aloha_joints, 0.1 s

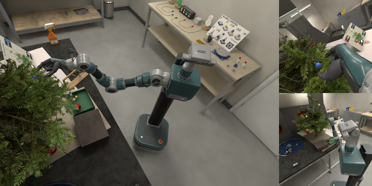R joints 16 61 59 93 10 -75 89, 322 -797 470, 84 -48 -25, -50 -87 0, 35, tips 15 12 124, 15 82 125, 6 43 74, -10 41 65, -22 39 59. Torso joints 678. Base. Camera 806 -261 1137, -61 0 -80, -19 97 15
[0.272, 1.069, 1.025, 1.627, 0.171, -1.311, 1.555, 0.37, 0.015, 0.012, 0.124, 0.015, 0.082, 0.125, 0.006, 0.043, 0.074, -0.010, 0.041, 0.065, -0.022, 0.039, 0.059, 0.678, 0.000, 0.000, 0.000]

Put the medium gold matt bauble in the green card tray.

[0.223, 0.984, 1.179, 1.795, 0.176, -1.405, 1.467, 0.38, 0.015, 0.012, 0.124, 0.015, 0.082, 0.125, 0.007, 0.043, 0.074, -0.010, 0.041, 0.065, -0.021, 0.039, 0.059, 0.679, 0.000, 0.000, 0.000]
